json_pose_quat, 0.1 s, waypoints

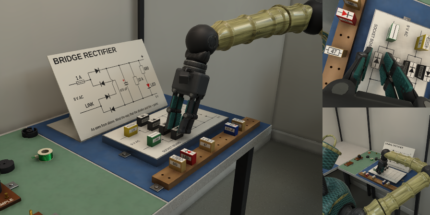R 708 79 36, 3 36 -93, 100 -8 0, 29. Camera 273 791 410, 53 -77 -36, -82 -58 2
{"arm": {"position": [0.708, 0.079, 0.036], "rotation": [0.124, -0.722, -0.667, -0.138], "gripper": 0.029}}

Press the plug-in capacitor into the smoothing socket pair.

{"arm": {"position": [0.707, 0.076, 0.056], "rotation": [0.124, -0.723, -0.666, -0.135]}}
